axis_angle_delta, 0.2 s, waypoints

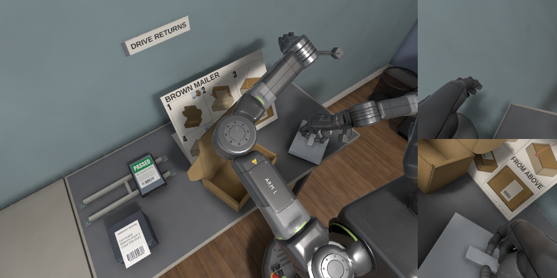R 414 -88 850, -1 3 -100, 87 49 1, 7, tips 16 30 108, 19 60 109, 6 45 63, -10 43 56, -22 42 51. L 615 -87 1077, 27 -16 -95, -81 49 -32, 96, tips 15 29 113, 21 -123 113, 4 -123 115, -12 -123 111, -29 -119 90. Base. Camera 74 426 1644, 54 -17 -82, -41 -91 -8

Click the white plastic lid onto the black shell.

right position: -2.1 2.4 -0.1; rotation: -0.03 0.04 -1.00 11.0; gripper: 0.0; thumb: 0.4 1.6 -1.0; index: 0.3 -2.0 -1.3; middle: 0.0 0.0 0.0; ring: 0.0 -0.1 0.0; little: 0.1 0.0 0.1
left thumb: 0.0 0.0 0.0; middle: 0.0 0.0 0.0; ring: 0.0 0.0 0.0; little: 0.0 0.1 0.0
base: 0.0 0.0 0.0
